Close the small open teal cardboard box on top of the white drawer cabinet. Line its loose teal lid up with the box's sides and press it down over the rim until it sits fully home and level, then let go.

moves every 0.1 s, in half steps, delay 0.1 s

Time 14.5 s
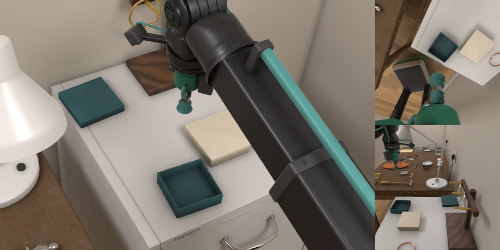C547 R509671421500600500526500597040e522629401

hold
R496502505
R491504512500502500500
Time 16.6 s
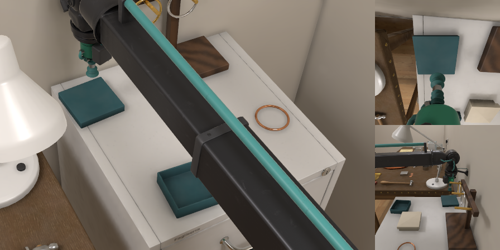C547 R467707477501600500567500574040e481659456

hold
R500502500
R500512500
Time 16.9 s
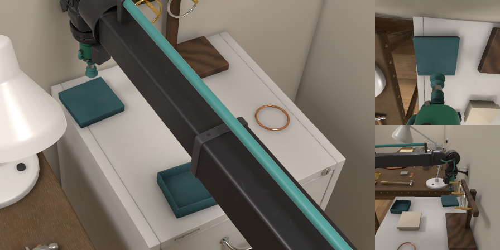C547 R467707477501600500567500574040e480659456

R498524501500500500460
R497546499
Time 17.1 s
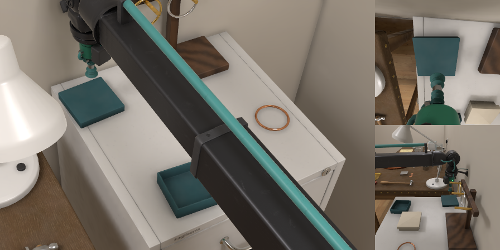C547 R467708477500600500567500574040e480660456

R497562499
R497564499
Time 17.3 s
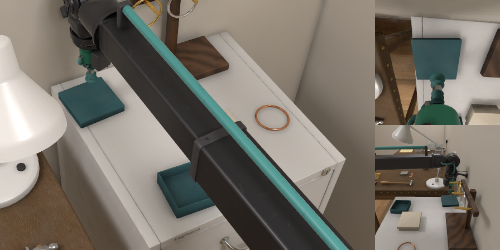C547 R467711477500600500567500574040e480665456

R498556501
R498538501
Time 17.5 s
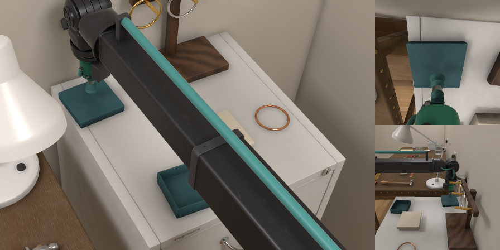C547 R466719477501600500567500574000e480671456

R500524500
R499512498
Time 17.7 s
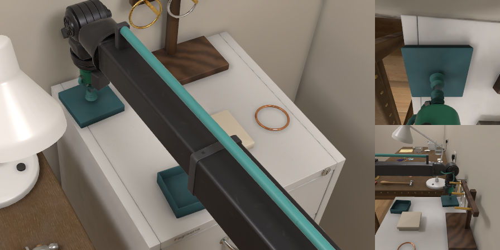C547 R466724477501600500567500574000e480675456

hold
hold
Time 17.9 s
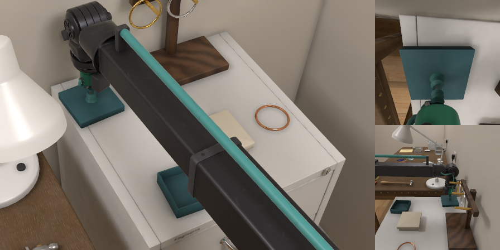C547 R466725477500600500567500574000e480676456

R500498500
R500484500
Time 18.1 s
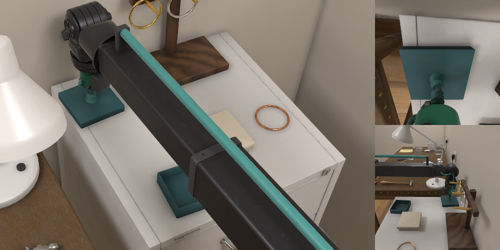C547 R466725477500600500567500574000e480676456

R502460499
R506440494
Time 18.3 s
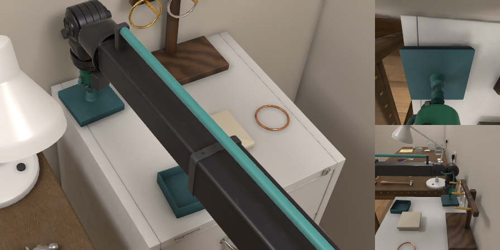C547 R466723477500600500567500574000e480675456

R519432480500502500500
R533430465500504500500
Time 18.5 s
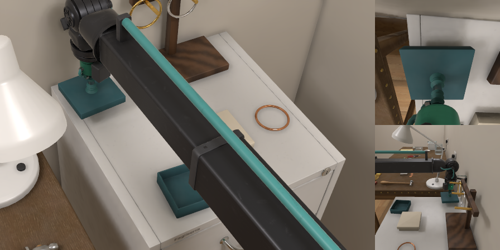C547 R467718477500600500567500574000e480669456

R550444447500506500500
R563462432500506500500
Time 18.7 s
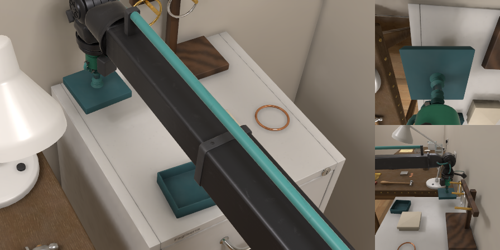C547 R471709472500600500569499573000e483662452

R573482422500506500500
R575494421500506500500
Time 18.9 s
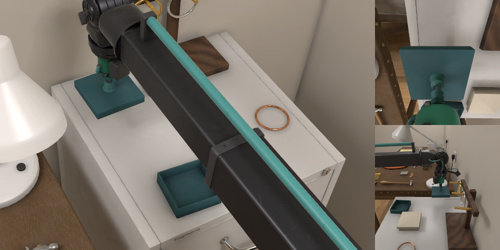C547 R476706466500600500570500572000e490658445

R573498422498508501500
R574500419498508501500
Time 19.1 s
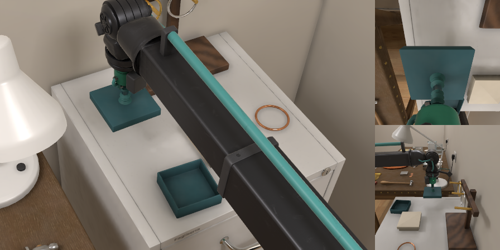C547 R486705456500600500572500569000e497658437

R573502422500506500500
R573502422499506498500
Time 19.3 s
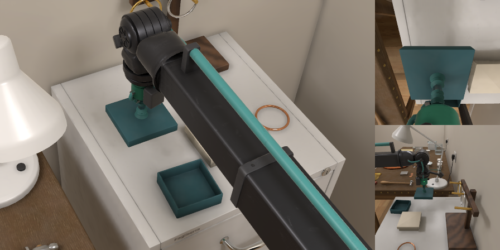C547 R494705447500600500574500567000e505658428

R572502425499506498500
R571500426500506500500
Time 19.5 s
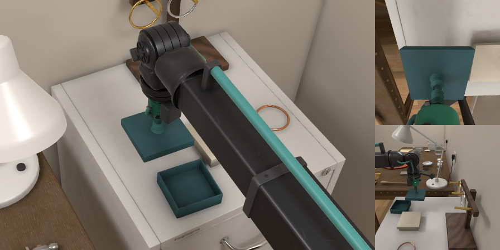C547 R502705439500600500575500566000e513658420

R561500433500504500500
R549500448500504500500
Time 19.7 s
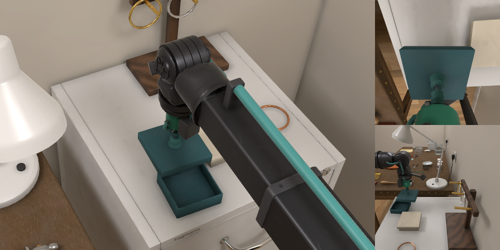C547 R509705431500600500577500564000e520658411

R533502465
R520502479
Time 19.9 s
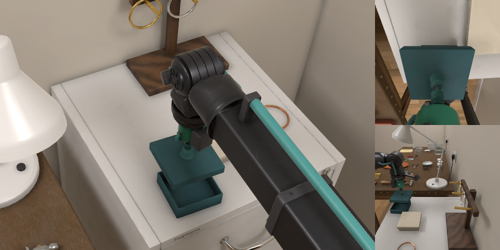C547 R514705426500600500578500563000e525658405

R509500491
hold
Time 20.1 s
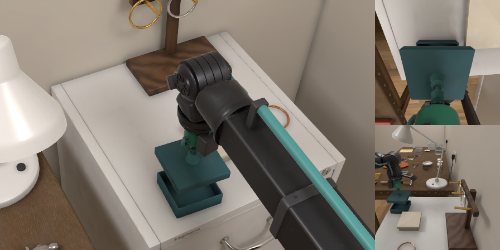C547 R516706424500600500578500563000e528659403

R500500500
hold
R500502500
R500508500
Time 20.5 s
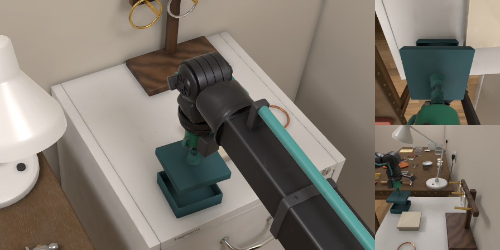C547 R516706424500600500578500563000e528659403

R500520500
R500536500
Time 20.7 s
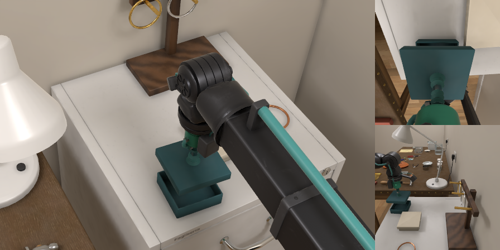C547 R516706424500600500578500563000e528659403

R500550500
R500550500
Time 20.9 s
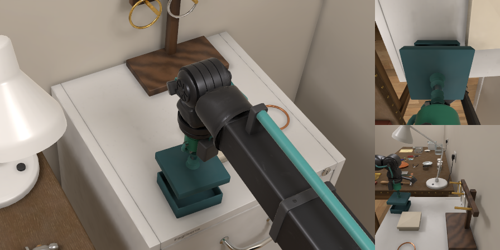C547 R516710424500600500578500563000e528662402

R500540500
R500530500
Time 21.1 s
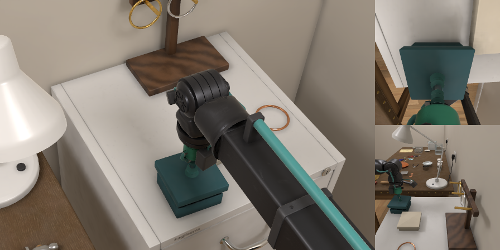C547 R516714424500600500578500563000e528667402

R500524500
R500520500
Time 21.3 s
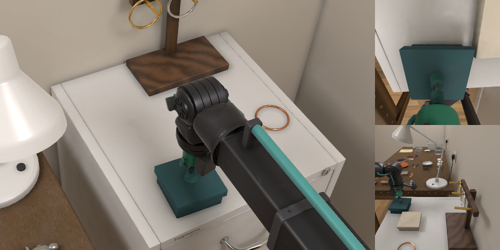C547 R516719424500600500578500563000e528670402

R500518500
hold
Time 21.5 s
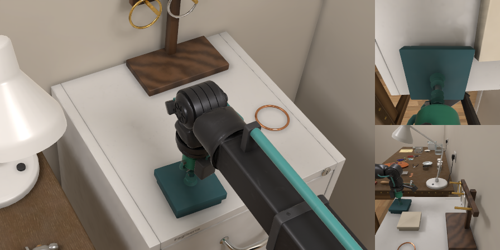C547 R516721424500600500578500563000e528672402

hold
R500510500500500500530
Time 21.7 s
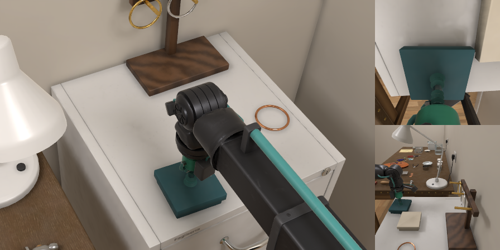C547 R516721424500600500578500563000e528672403

hold
hold
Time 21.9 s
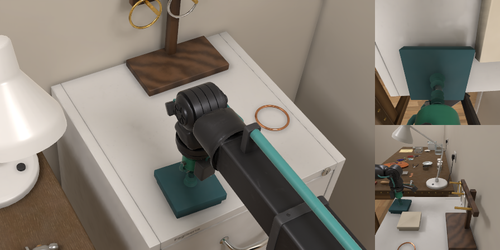C547 R516721424500600500578500563000e528672402

hold
hold
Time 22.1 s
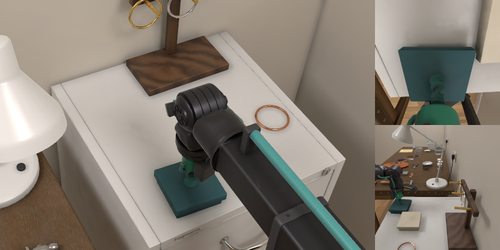C547 R516722424500600500578500563040e528673402

hold
hold
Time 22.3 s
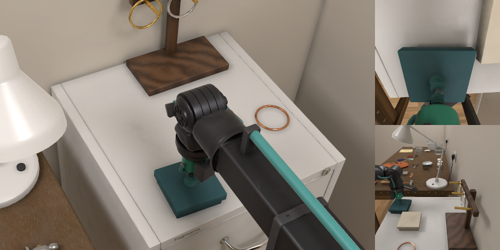C547 R516722424500600500578500563040e528673402

R500498500
R500490500
R500476500
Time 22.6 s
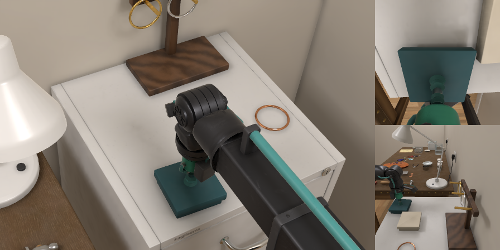C547 R516722424500600500578500563040e528673402

R500460500
R500436500
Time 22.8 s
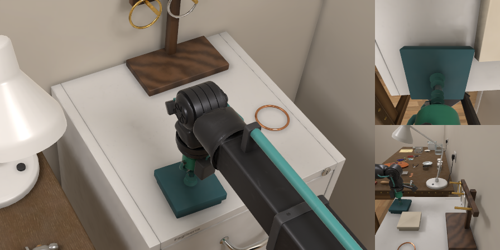C547 R516720424500600500578500563040e528671402

R500416500
R500410500
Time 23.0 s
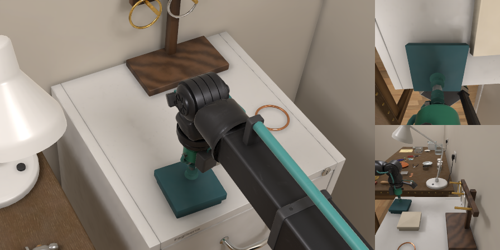C547 R516713424500600500578500563040e528665402

R500420500
R500442500
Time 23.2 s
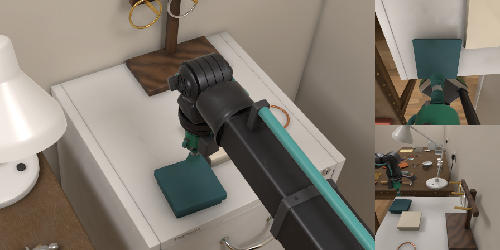C547 R516703424500600500578500563040e528657402

R500464500
R500484500
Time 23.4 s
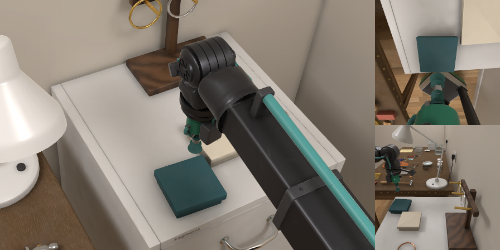C547 R516698424500600500578500563040e528651402

hold
hold
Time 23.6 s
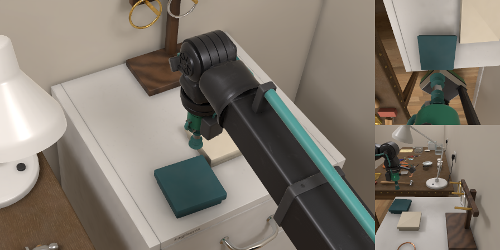C547 R516695424500600500578500563040e528649402

hold
hold
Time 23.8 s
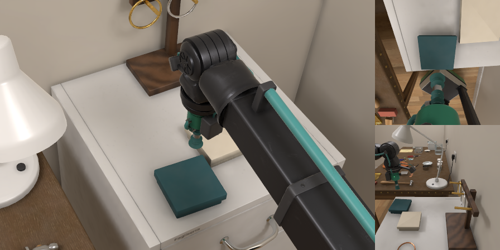C547 R516695424500600500578500563040e528649402

hold
hold
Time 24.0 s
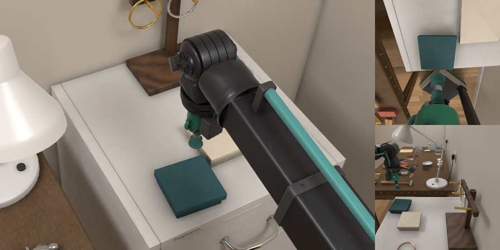C547 R516695424500600500578500563040e528649402

hold
hold
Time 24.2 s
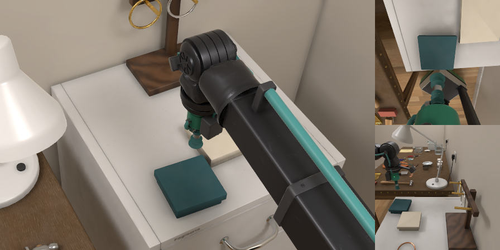C547 R516695424500600500578500563040e528649402

hold
hold
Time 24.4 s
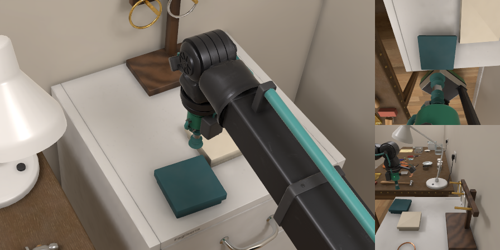C547 R516695424500600500578500563040e528649402

done
